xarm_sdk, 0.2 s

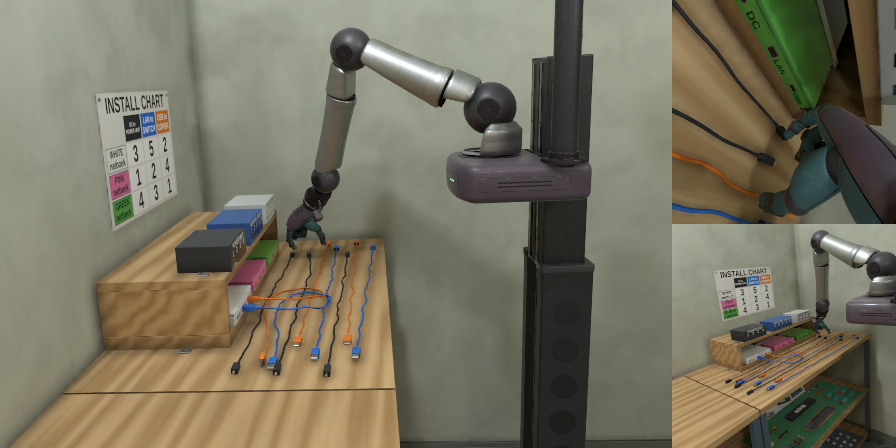R 520 -295 46, -21 -48 -85, 98 -13 -17, 48, tips 15 4 124, 15 90 125, 6 43 74, -10 40 66, -21 39 60. Base. Camera 341 1432 496, 5 -97 -22, -100 -4 -5
arm.set_servo_cartesian([520.2, -295.1, 45.9, -168.4, 29.8, 88.4])
arm.set_gripper_position(426)
arm.move_thumb(15.0, 3.6, 124.3)
arm.move_index(15.2, 90.3, 125.2)
arm.move_middle(6.4, 43.2, 74.2)
arm.move_ring(-10.1, 40.3, 66.3)
arm.move_little(-21.3, 39.1, 59.8)
base.move(0.0, 0.0, 0.0)

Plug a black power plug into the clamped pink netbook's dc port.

arm.set_servo_cartesian([519.3, -297.0, 45.3, -168.9, 29.8, 89.1])
arm.set_gripper_position(380)
arm.move_thumb(16.0, 7.6, 120.3)
arm.move_index(15.2, 82.3, 115.2)
arm.move_middle(5.7, 43.2, 74.1)
arm.move_ring(-10.0, 40.3, 65.9)
arm.move_little(-21.0, 39.3, 59.7)
